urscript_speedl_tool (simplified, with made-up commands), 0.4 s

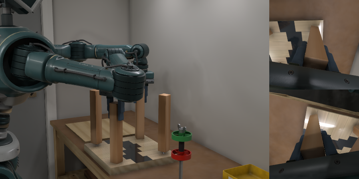R -65 347 1260, 2 100 0, -80 1 60, 34. L 23 349 1530, 0 100 1, 98 0 21, 34. Base. Camera 549, 0 20 98, 100 0 0

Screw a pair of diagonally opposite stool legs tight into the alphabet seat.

right: speedl(in_tool([0.001, 0.000, 0.000, 0.00, 0.02, 0.21]), a=5)
right: rq_move(186)
left: speedl(in_tool([0.000, -0.002, 0.000, 0.00, 0.00, 0.19]), a=5)
left: rq_move(186)
set_base([0.000, 0.000, 0.000])
